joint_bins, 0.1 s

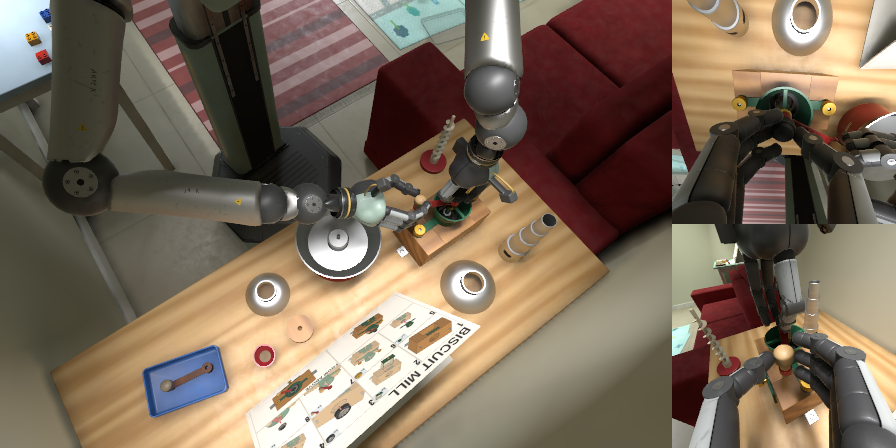R joints 55 49 -93 101 5 1 151, 600 -35 192, 52 79 -31, 84 -55 0, 21, tips 0 -20 145, 23 19 146, 0 19 147, -23 19 146. L joints 102 -2 -131 60 -58 31 -125, 646 42 195, 0 0 -100, -19 -98 0, 20, tips 0 19 145, 23 -10 144, 0 -19 146, -23 -8 144. Torso joints 802. Base. Camera 741 -427 977, -26 28 -92, 70 72 2

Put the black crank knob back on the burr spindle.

128 128 128 128 128 128 128 42 128 127 129 128 128 128 128 128 128 128 128 128 132 126 120 132 137 133 98 11 128 128 128 128 128 128 128 128 128 128 128 128 128 128 128 128
